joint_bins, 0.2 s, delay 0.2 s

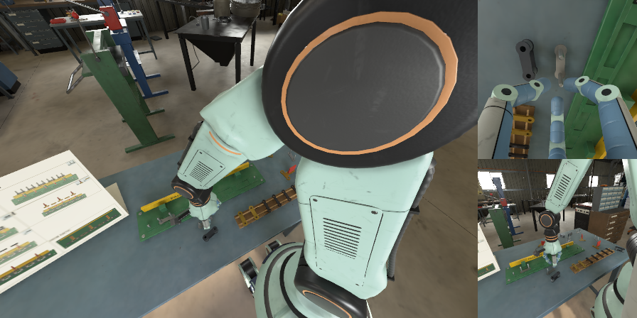R joints -33 9 134 -9 30 59, 265 182 62, 0 0 -100, 95 -32 0, 21, tips 0 -18 147, 16 9 147, -16 9 146. Torso joints 261. Base. Head -28 52. Camera 40 175 643, 54 -29 -79, -47 -88 0

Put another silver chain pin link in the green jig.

129 136 129 125 119 132 37 128 128 128 128 128 128 128 128 128 128 128 128 128 128 128
